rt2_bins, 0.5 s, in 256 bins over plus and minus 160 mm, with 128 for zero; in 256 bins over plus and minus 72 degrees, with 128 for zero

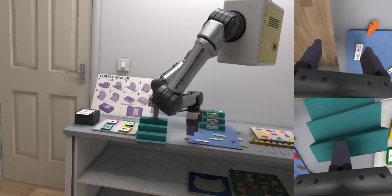R 427 115 868, -10 18 -98, 87 50 0, 0. L 204 84 831, -8 5 -100, 30 -95 -7, 82. Base. Camera -444 1270 1250, 62 -76 -19, -76 -64 7

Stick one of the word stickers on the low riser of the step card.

0 128 128 128 128 128 128 253 119 90 128 124 122 48 31 128 128 128
